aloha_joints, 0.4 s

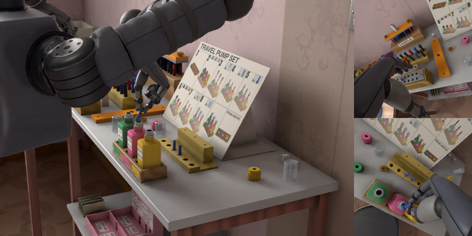R joints 115 22 -108 122 -89 77 -62, 385 -24 983, -34 14 -93, 88 -30 -37, 0, tips 15 38 124, 16 56 125, 7 45 62, -10 43 56, -22 42 51. L joints 0 73 35 130 77 -96 29, 398 395 1080, 0 0 -100, -100 0 0, 96, tips 15 12 123, 21 -106 124, 4 -106 125, -13 -107 122, -28 -104 102. Torso joints 671. Base. Camera -428 -1013 1413, 65 68 -34, 73 -68 1
[-0.004, 1.278, 0.607, 2.267, 1.352, -1.671, 0.511, 1.00, 0.015, 0.012, 0.123, 0.021, -0.106, 0.124, 0.004, -0.106, 0.125, -0.013, -0.107, 0.122, -0.028, -0.104, 0.102, 2.000, 0.379, -1.883, 2.133, -1.554, 1.349, -1.085, 0.00, 0.015, 0.038, 0.124, 0.016, 0.056, 0.125, 0.007, 0.045, 0.062, -0.010, 0.043, 0.056, -0.022, 0.042, 0.051, 0.671, 0.000, 0.000, 0.000]

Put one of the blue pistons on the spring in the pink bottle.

[-0.005, 1.274, 0.611, 2.267, 1.352, -1.674, 0.509, 1.00, 0.015, 0.012, 0.123, 0.021, -0.106, 0.124, 0.004, -0.106, 0.125, -0.013, -0.107, 0.122, -0.028, -0.104, 0.102, 2.017, 0.345, -1.907, 2.168, -1.637, 1.365, -1.003, 0.00, 0.016, 0.051, 0.119, 0.018, 0.044, 0.120, 0.007, 0.045, 0.062, -0.010, 0.043, 0.056, -0.021, 0.042, 0.051, 0.671, 0.000, 0.000, 0.000]
